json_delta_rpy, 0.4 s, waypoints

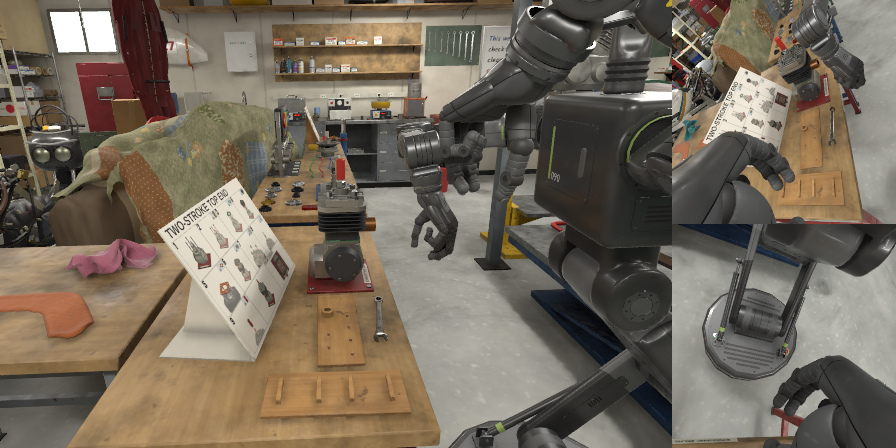R 332 -64 147, 38 -18 -91, -83 38 -42, 30, tips 15 25 124, 23 69 125, 6 70 125, -10 40 66, -22 40 59. L 348 330 386, 0 0 -100, -51 86 0, 34, tips 15 -22 124, 24 -71 125, 6 -71 125, -10 -40 66, -21 -39 60. Base. Camera 505 783 499, 3 -94 -33, -100 -2 -2

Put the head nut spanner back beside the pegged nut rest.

{"done": true}
